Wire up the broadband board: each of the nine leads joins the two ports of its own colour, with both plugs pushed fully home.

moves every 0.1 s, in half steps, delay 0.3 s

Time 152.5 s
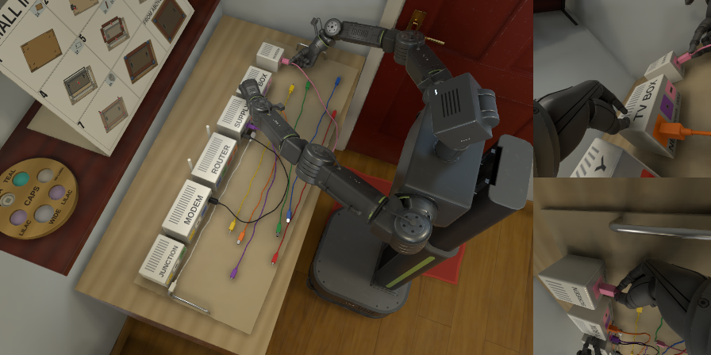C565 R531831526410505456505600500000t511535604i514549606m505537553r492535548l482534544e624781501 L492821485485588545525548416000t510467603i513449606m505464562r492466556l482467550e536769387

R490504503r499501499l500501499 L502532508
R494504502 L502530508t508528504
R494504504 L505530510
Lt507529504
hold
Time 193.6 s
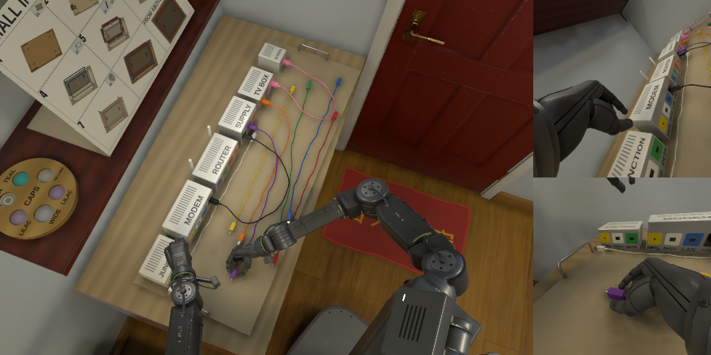C565 R479839326469570436410500544013t513522604i513558605m505537562r492533556l482533550e583790368 L443802337486588545525547415003t513472605i513449606m505464562r492466556l482467550e462746228

Rt500504500i500495500
Rt500504500i501495500
Ri501495500
Rt499500500i500499500
Rt500504499i500495498
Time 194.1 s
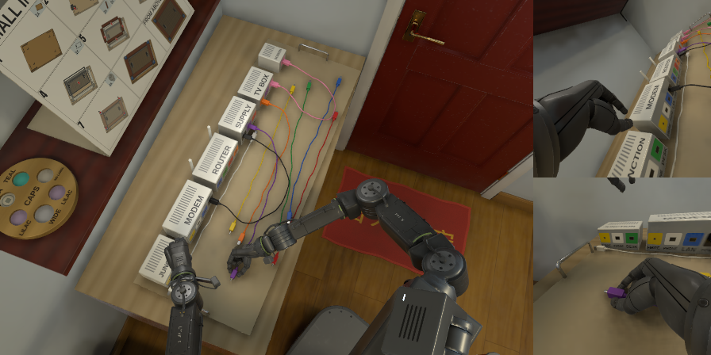C565 R479840326469570436410500544005t513526604i513552606m505537562r492533556l482533550e583790368 L443802337487588545525547415003t513472605i513449606m505464562r492466556l482467550e462746228

Rt501509497i501491496m500500497r500500498l500500498
Rt501512496i502489496
Rr500500497
Rm500500497l500500498
R504496500r500500498
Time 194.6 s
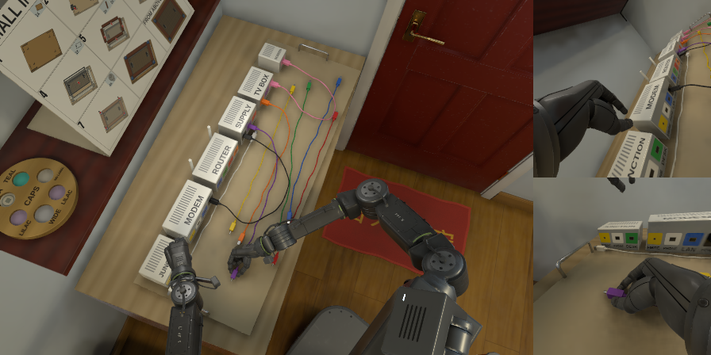C565 R479840326469570436410500544003t513527604i513549605m505537560r492533554l482533548e583790368 L443802337487588545525547415003t513472605i513449606m505464562r492466556l482467550e462746228

R506486506m500500497r500500498l501500498
R509472514
R511462517498504500500i502489496m500500497r500500498l500500498
R511456517496508498500
R511460513490516495500t502510497m500500498r500500498l500500498
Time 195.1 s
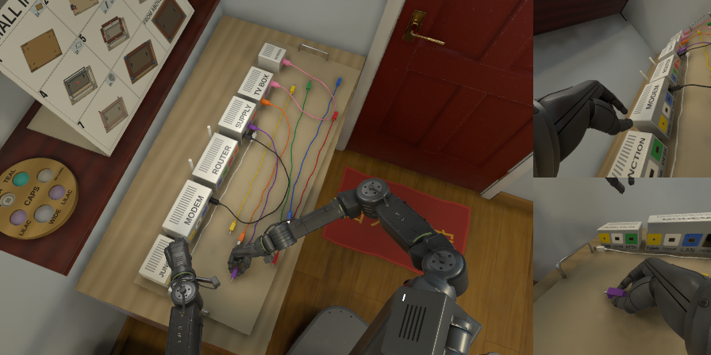C565 R480838327469570436410500544002t513528604i513550605m505537556r492533551l483533546e584789369 L443802337487588545525547415003t513472605i513449606m505464562r492466556l482467550e462746228

R509464510484522493500
R508468506478528493500m500501498r500501498l500501499e516512499
R506468504476530493500e516514497
R506470504478530493500e512516495
R504472502482526493500e508514494
